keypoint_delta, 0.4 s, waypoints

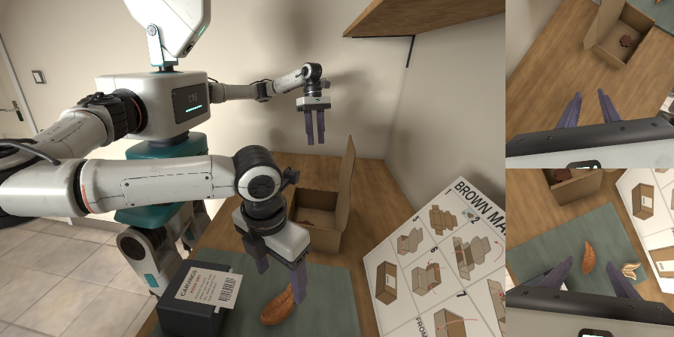R 48 391 340, 18 97 17, 69 0 -73, 83. L 241 292 898, 9 96 -28, -89 -5 -46, 40. Base. Camera 493, -1 41 91, 100 1 0

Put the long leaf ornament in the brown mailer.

R504566502508501487489501515 L500500500 B500500500
